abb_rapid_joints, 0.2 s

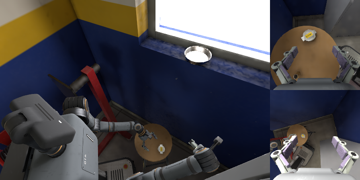R joints 46 -14 83 4 -108 162, 641 -59 1101, 32 29 -90, 50 -86 -11, 106. L joints -8 6 73 49 -46 -75, 438 150 674, 43 -48 -77, -74 -67 0, 106. Torso joints 787. Camera 353 -207 1895, 3 61 -79, 98 -17 -10
T_ROB_R: MoveAbsJ [45.7,-14.3,83.1,4.3,-108.1,162.0], vmax, fine, tool0;
T_ROB_R: g_MoveTo 106.0;
T_ROB_L: MoveAbsJ [-8.0,5.7,73.3,49.4,-45.9,-75.5], vmax, fine, tool0;
T_ROB_L: g_MoveTo 106.0;
Set_torso [786.8];

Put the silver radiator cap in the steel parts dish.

T_ROB_L: MoveAbsJ [-8.0,0.2,73.4,38.0,-37.1,-60.7], vmax, fine, tool0;
